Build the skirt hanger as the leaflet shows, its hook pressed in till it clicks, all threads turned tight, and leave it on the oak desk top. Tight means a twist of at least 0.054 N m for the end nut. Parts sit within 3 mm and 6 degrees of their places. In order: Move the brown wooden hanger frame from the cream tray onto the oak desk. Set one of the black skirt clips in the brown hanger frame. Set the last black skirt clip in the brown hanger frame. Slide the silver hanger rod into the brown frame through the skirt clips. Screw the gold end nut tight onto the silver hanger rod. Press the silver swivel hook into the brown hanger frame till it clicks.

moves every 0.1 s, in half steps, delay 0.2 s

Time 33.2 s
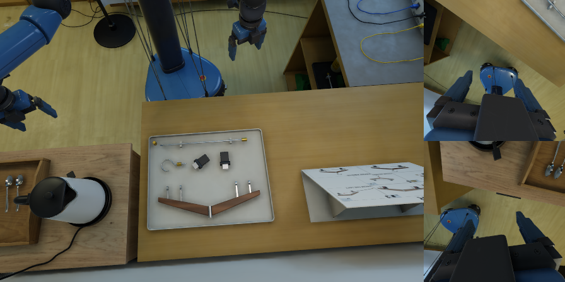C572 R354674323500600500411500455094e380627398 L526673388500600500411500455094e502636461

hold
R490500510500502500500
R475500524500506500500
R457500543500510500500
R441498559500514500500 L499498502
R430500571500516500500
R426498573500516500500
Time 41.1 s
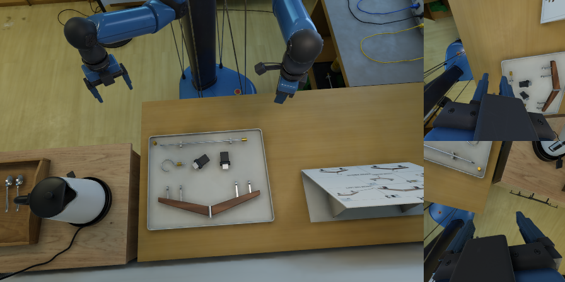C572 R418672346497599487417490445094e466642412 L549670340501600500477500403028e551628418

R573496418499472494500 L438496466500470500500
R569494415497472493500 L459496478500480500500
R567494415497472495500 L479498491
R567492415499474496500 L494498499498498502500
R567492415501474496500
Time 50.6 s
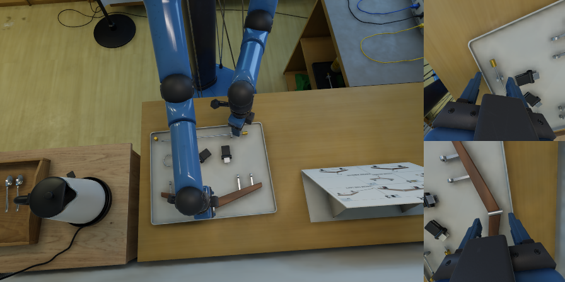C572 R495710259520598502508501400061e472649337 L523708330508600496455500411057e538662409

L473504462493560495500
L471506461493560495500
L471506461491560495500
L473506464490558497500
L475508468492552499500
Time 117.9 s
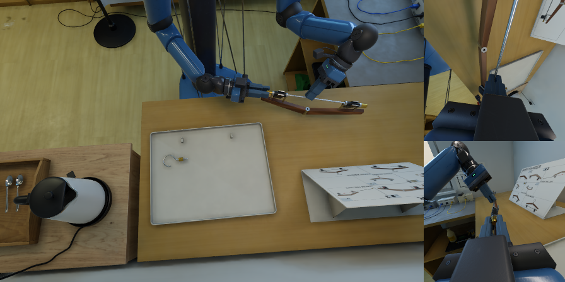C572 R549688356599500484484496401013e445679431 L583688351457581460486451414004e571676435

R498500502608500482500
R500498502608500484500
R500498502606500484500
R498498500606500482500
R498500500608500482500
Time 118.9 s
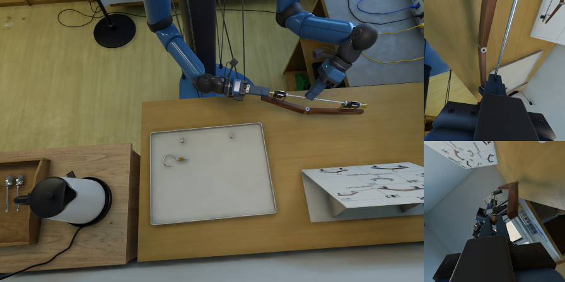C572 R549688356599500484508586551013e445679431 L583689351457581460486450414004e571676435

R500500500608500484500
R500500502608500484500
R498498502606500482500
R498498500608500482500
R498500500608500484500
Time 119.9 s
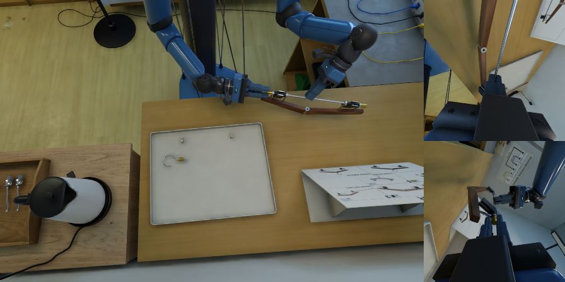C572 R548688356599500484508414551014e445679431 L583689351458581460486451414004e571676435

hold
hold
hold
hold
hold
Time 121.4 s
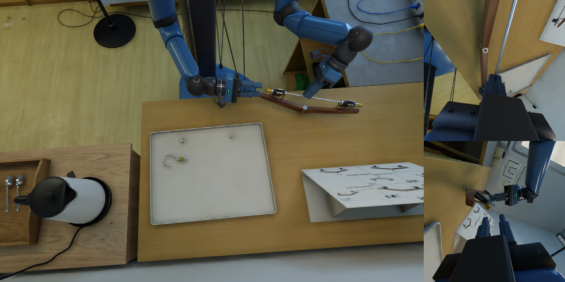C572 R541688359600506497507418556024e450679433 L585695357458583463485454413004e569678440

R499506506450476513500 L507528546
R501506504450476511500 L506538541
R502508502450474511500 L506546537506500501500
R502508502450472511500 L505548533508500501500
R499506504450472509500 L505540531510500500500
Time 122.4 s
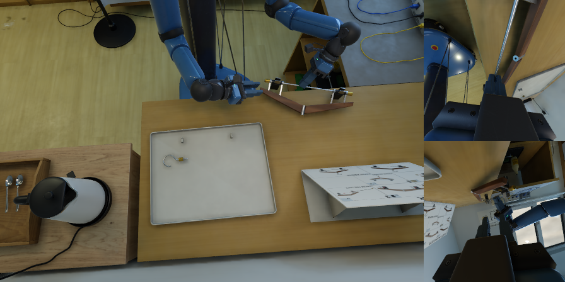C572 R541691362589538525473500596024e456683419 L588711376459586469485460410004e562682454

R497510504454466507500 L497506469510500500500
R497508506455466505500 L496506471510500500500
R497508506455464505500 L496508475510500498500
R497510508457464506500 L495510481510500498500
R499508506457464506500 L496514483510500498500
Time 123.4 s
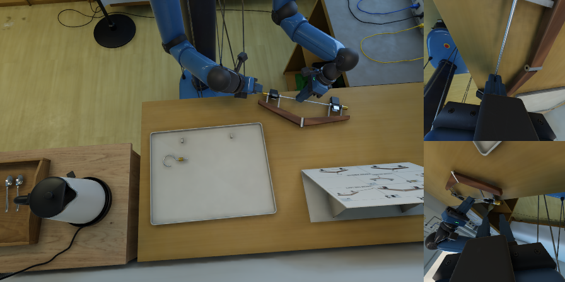C572 R540697365562573528422555530024e460683409 L586718364463592489484481403004e568678439

R497510506462458508500 L500516498510500500519
R499510506464458509500 L500510498
R499510504464458511500 L500500498
R499510506464458511500 L500486498494500497500
R499510506464456511500 L505470497487500494500
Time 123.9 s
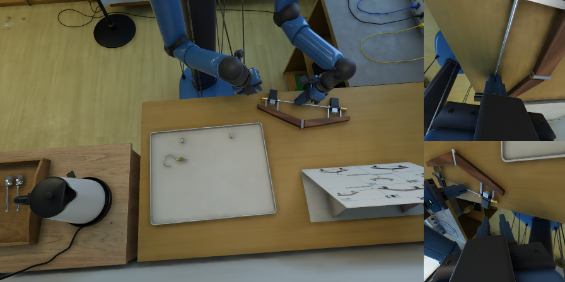C572 R539700366546586520417550477024e462684407 L586723363464593496484490402004e569676435

R497510506466456511500 L519454495483500489500
R499510506468456513500 L540444492482500483500
R503512507468456513500 L567456486491498478500
R509516505469456516500 L590474483504496476500
R516520502471456518500 L599484485514498476500
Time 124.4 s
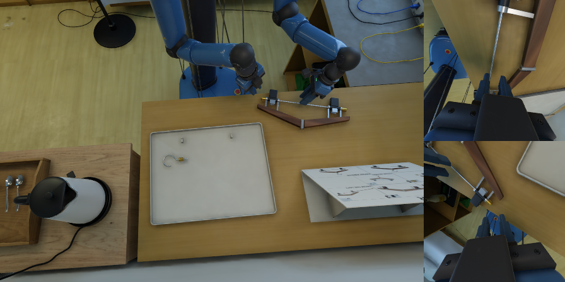C572 R539702368532594507429529435024e463683406 L589715362470595487483481403023e568677437

R524524502473456520500 L599490487517498478500
R530528503475458520500 L595498488523496483500
R534528503479462521500 L590508491528498488500
R528522502483470518500 L588512491528498488500
R520514501488480510500 L582514490522498487500
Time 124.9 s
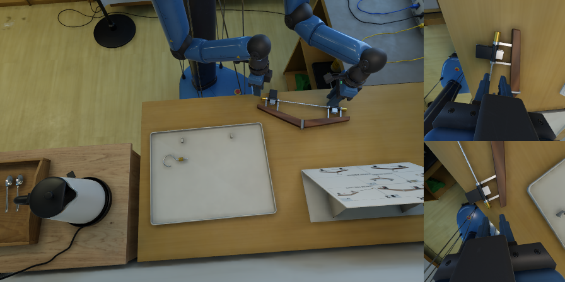C572 R543708369516598490462497408024e468683404 L613709358490599494482492402023e579669425

R510506500495490505500 L564510491514500488500
L541506494508500489500
L520502499
L506500501
hold
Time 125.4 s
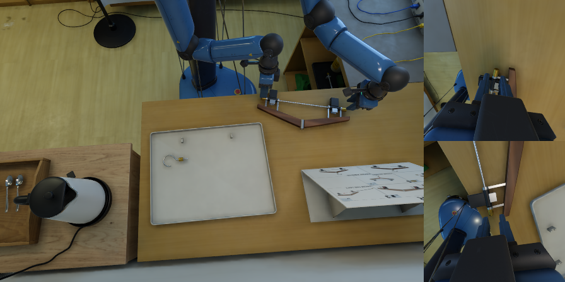C572 R549712369507598481483483403024e474683403 L634712355501599514484514402023e589656412

hold
hold
hold
hold
R498510502501500504500 L500512500
R498522502503500509500 L500526500
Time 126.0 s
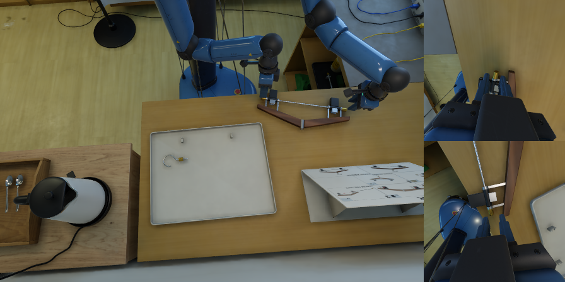C572 R549712369507598482483483403024e474683403 L636712355503599514484515402023e589656412

R498534502504500513500 L502538500
R500540500506500513500 L502542500
R500538500 L500534502
R498530500502500502484 L500524500500500500485
R498516502 L500512500
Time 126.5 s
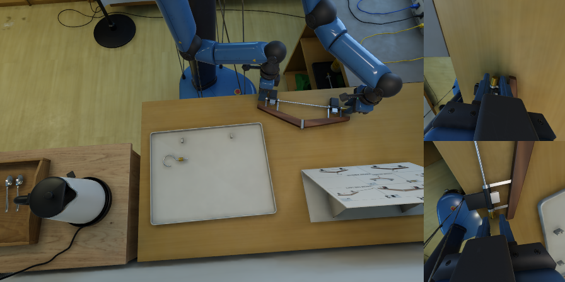C572 R549720369498599485484485402024e476682402 L636721355502599515484515402023e589655412

R500506502 L500504500
hold
hold
hold
hold
R500502500506500499500 L500502500494500501500
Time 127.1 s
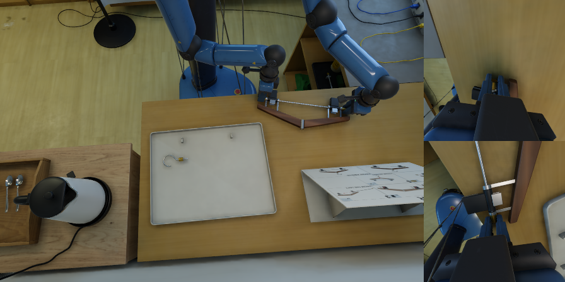C572 R548723369498599485484485402013e476682402 L636724355502599515484515402014e590655412

R500502500514500498500 L500502500486500502500
R500500500519500497500 L500502500481500503500
R500500500521500497500 L500502500479500503500
R500500500523500497500 L500502500477500503500
R500500500523500497500 L500502500477500503500
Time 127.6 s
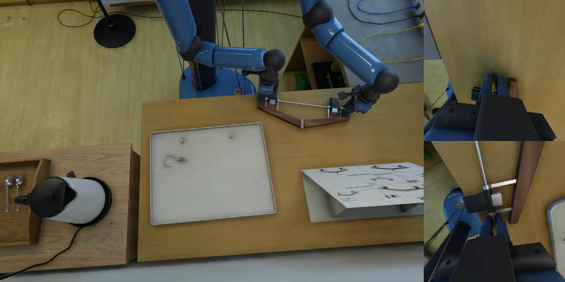C572 R548724369500600496484496401013e476682401 L636724355500600504484504401014e589659416

R500498502521500497500 L500502500479500503500
R500498502517500496500 L500502500483500504500
R500500500510500498500 L500502500490500500500
R500500500504500501510 L500502500496500499510
R500498500500500500509 L500502500500500500508
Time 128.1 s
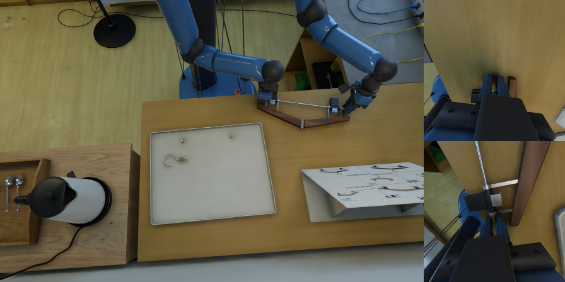C572 R548724369503599514484514402013e478682399 L636724355497599486484486402014e587665424

R500500500500500500500
R500500500
hold
hold
hold
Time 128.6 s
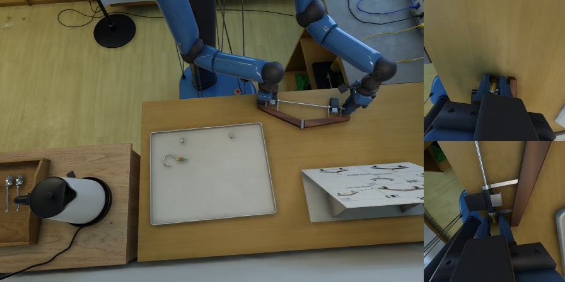C572 R548724369502599515484515402022e478682398 L636724355498599486484486402022e586666425

L498498500
hold
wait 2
R502482500497500493500 L500480500
R501464496492500485519 L496460501500500500506
R483450481487498482500 L469450503500500502500
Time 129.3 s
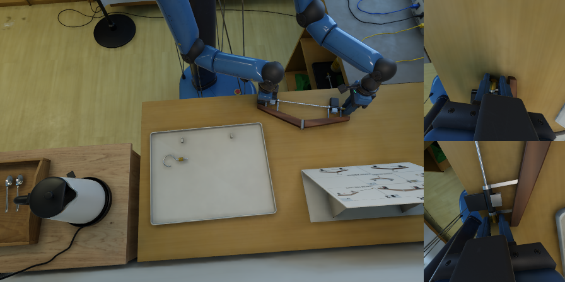C572 R548724369502599515484515402022e478682398 L636724355498599486484486402022e586666425

R459446461483498481500 L438452509501502504500
R436460444482496487500 L417462512501502506500
R421476433483496495500 L405474512503502509500
R416484429482496501500 L401490511503502509500
R414484426481496503500 L401502513503502509500
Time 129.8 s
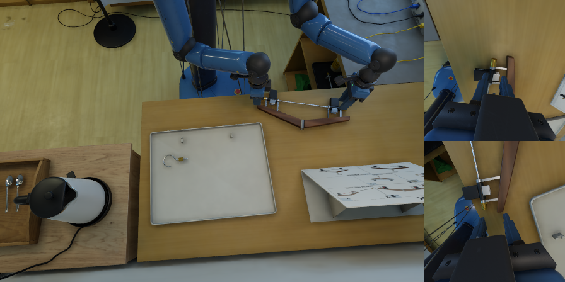C572 R541712362517599502488504401041e469683402 L625712356495599486484485402028e581670428

R414484428481496505500 L403510514503502509500
R412486428483496507500 L411512513503500509500
R410488428484496510500 L432512510503500507500
R412492428486496512500 L457508506501502504500
R412498428490494513500 L477504503
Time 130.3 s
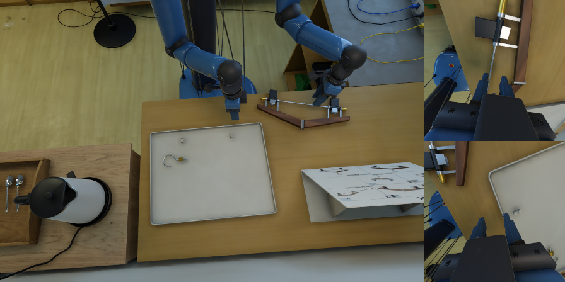C572 R519708344515598488491489401041e462684406 L601712360489599488483486402028e569676435

R410502428494494513500
R409506430496496514500
R411510432498496514500
R411510432502494512500
R411510432504494511500
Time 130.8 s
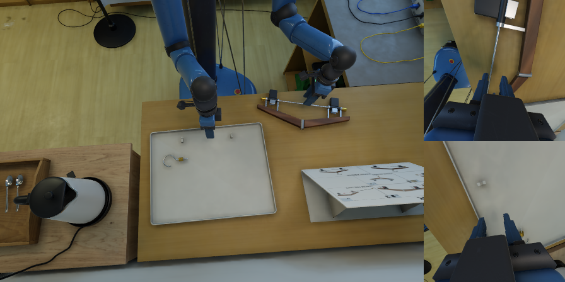C572 R493707323506598480498480402041e463683403 L592714361486598489483487402028e567677437

R413510434507494509500
R418508439507494507500
R436506452505496507500
R456504467503498505500
R478502483502498502500
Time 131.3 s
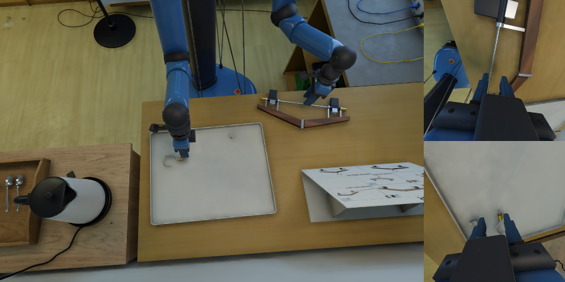C572 R471709307499599484505484401041e463682389 L592714361486598489483487402028e567677437

hold
hold
hold
hold
hold
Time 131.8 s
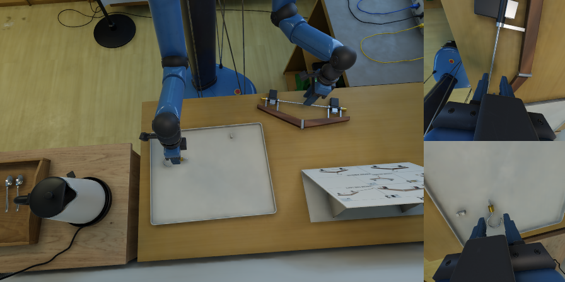C572 R463710301497599486507487401041e462681384 L592714361486598489483487402028e567677437

hold
R500510502506500501500 L500506502506500503500
R500522502512498502500 L497514504511500506500
R502536500516498500500 L497524504517500507500
R502546498518498501500 L497534504519500507500
R500542498512498500500 L498534502513500506500
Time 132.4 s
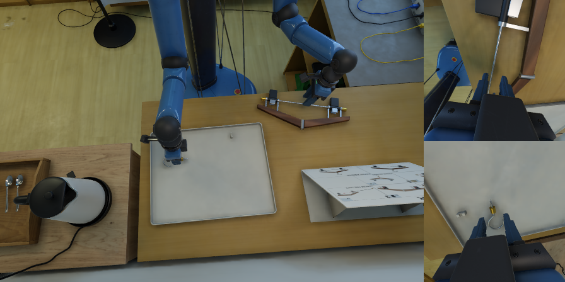C572 R463714302496600492508493401041e463680383 L592716362483598495483492402028e567677435

R500532500504498501460 L500532502506500503472
R500518502500500500500 L500520502
R500508502
L500500502
hold
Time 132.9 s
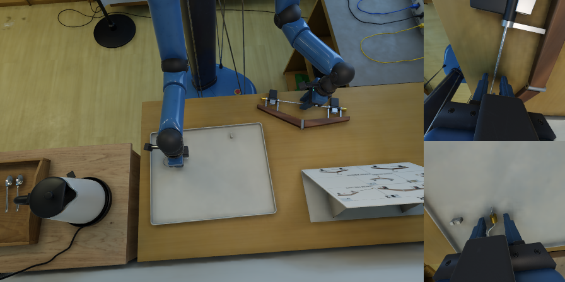C572 R463722301496600500509500400041e463679380 L592724362480598503484500401028e569675431

hold
hold
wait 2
R500478500494500499500 L500500500496500501500
R504456499488498500500 L500498500492500501500
R524442502482492499500 L500496500488500502500
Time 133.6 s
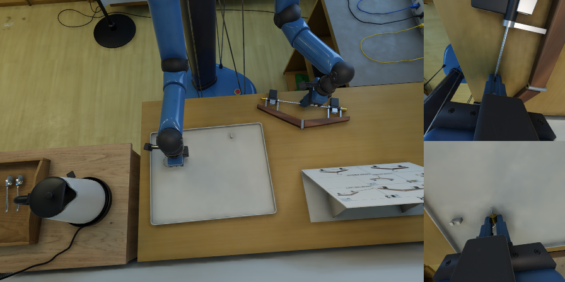C572 R463723301496600500509500400013e463679380 L592724362480598503484500401004e569675432

R548438505482486499500 L500496500488500502500
R573456511488478500500 L500496500488500502500
R593480516494472501500 L500496500488500502500
R601492517498470502500 L500498500486500502500
R603492518498468502500 L500498498482500501500
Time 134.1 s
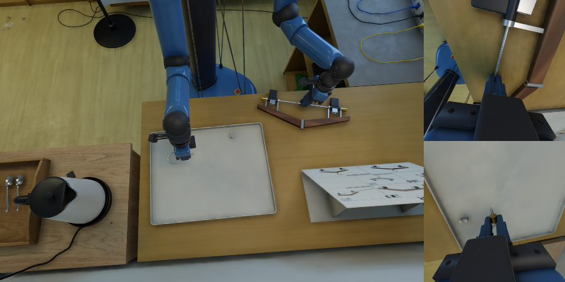C572 R473709302497599486520486403013e465681384 L592723362478597493484490402004e568677436

R605492518498468500500 L500498500479500503500
R602492519498468500500 L500498500479500503500
R602492519500468500500 L500498500481500503500
R603494518500470502500 L500496500486500502500
R602496519500470502500 L500498500492500501500
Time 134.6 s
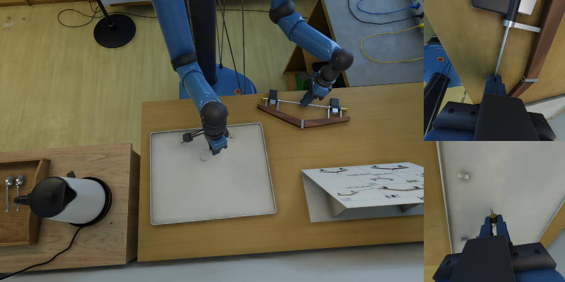C572 R501707307500599483547485413013e472680385 L592723362476594477484473405004e566680443

R600498519502468502500
R600502519505468505500
R600506521507468507500
R598508521507470509500
R598510521507470509500
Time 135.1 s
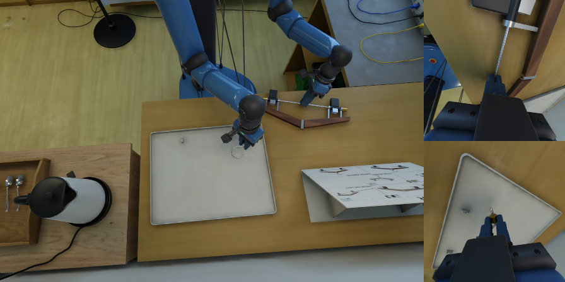C572 R530707312501599485571488431013e483677380 L592723362475592470485466407004e565680446

R600512521507468507500
R600512521505468505500
R598512519504470503500
R598512519502470502500
R600512519498468500500
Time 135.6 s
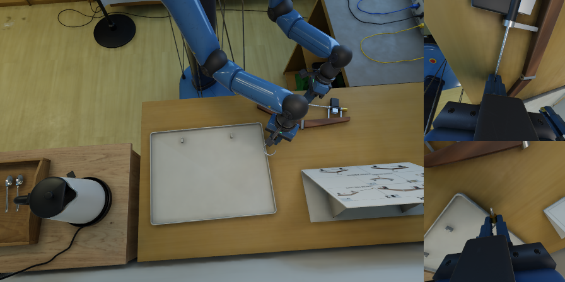C572 R557710318497600491589499455013e500668374 L592723362475592470485466407004e565680446

R596514519498470498500
R575532513498476498500
R547548507498484498500
R522548503
R506534499
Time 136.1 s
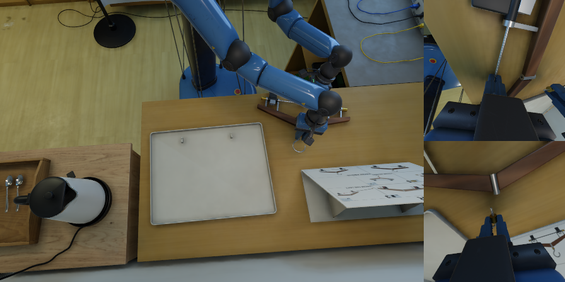C572 R583716322498599490598501481013e517656371 L592723362475592470485466407004e565680446

R498518498
R498506500500500500500
R498500500
hold
hold
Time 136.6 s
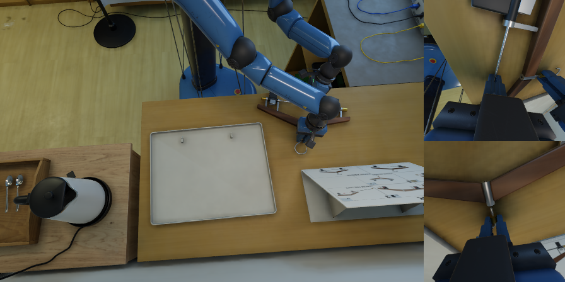C572 R586724323499599490599500484013e520653371 L592723362475592470485466407004e565680446

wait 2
R501498506
R502498512
R502498516
R501498518
R503500519
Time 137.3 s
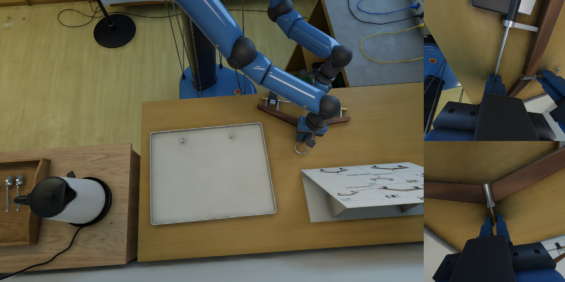C572 R586724324498599490599500484013e519653371 L592723362475592470485466407004e565680446

R501500518
R502498516
R502498514
R502498512 L498498498
R500500512502500500500 L499498494498500502500
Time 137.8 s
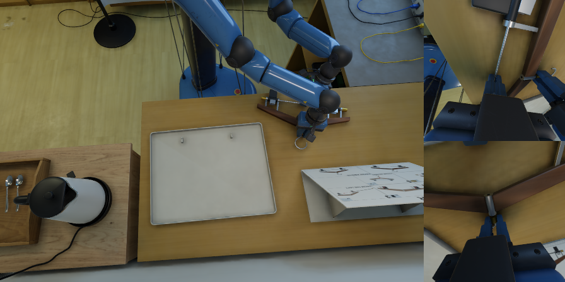C572 R587724328498599490599500484013e519655374 L592723362475592471484466407004e565680446

R500500514504500499500 L498498490494500501500
R502500516506498499500 L498496486
R503500519 L498496484
R503500521 L499496482
R503500521508498499500 L499496482492500501500
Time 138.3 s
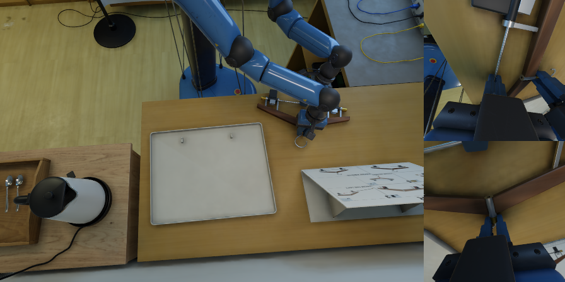C572 R587723330499599489599499483014e518656375 L592723362474592471484466407004e565680446

R503502521
hold
hold
R502502512504498501500 L498496486494498499500
R503502507 L499496492496498499500
R500502502502500500500 L501496496
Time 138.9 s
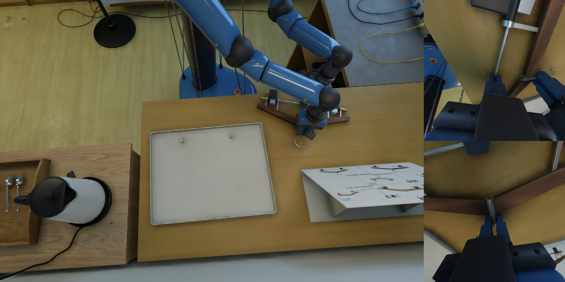C572 R587723330499600490599500483013e518656375 L592723362474592471484466407004e565680446

R499500496498500502500 L502496502498500500500
R497500491496500501500 L501496506502500498500
R498500490 L501498508
L501498508
R496500489496500501500
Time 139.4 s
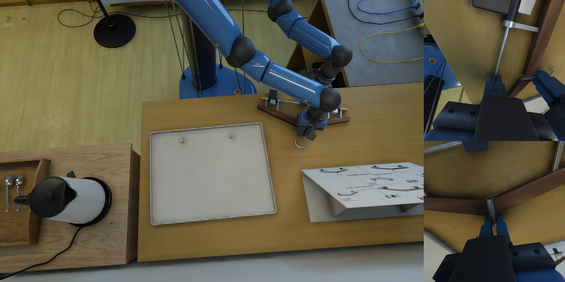C572 R587724329498600490599500484013e519655375 L592723362475592470485466407004e565680446

hold
hold
hold
R497500493 L501500506
R497500495496500499515 L499500504502500500500
R498500498498500500500
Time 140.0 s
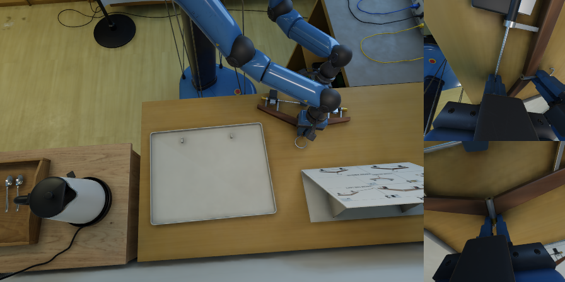C572 R587724329498600490599500484013e519655374 L592723362475592470485466407004e564680446

hold
hold
hold
hold
hold
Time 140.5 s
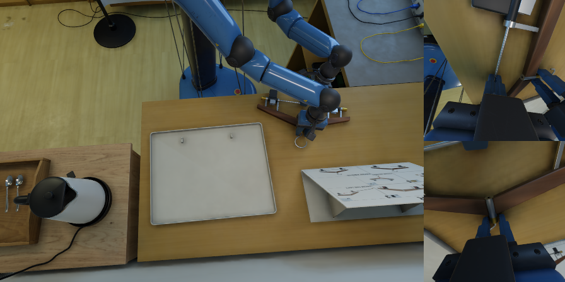C572 R587724329498599490599500484028e519656375 L592723362475592471485466407004e564680446

R498498500
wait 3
R500480500
R496460499500500500532 L500498500
R479446489498500498500 L500498498506498499500
R457442479496500497500 L499498496514498498500
